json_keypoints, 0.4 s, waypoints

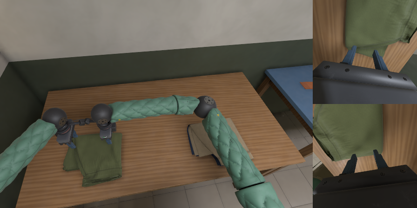R 677 230 107, -2 3 -100, 97 -23 -3, 50. L 713 404 107, -3 -2 -100, -98 22 3, 50. Base. Camera 232 161 913, 56 -23 -79, -34 -94 3
{"right": {"points": [679.2, 226.8, 226.9, 642.8, 237.8, 107.9, 710.7, 222.0, 106.1]}, "left": {"points": [716.6, 406.5, 226.8, 678.9, 411.9, 107.7, 747.1, 396.7, 106.0]}, "base": [0.0, 0.0, 0.000]}

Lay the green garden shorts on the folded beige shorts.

{"right": {"points": [765.9, 218.6, 202.3, 716.3, 229.4, 88.1, 783.6, 213.7, 78.7]}, "left": {"points": [806.9, 398.9, 202.9, 756.8, 409.7, 88.9, 824.4, 394.7, 79.2]}, "base": [0.1, 0.0, 0.001]}
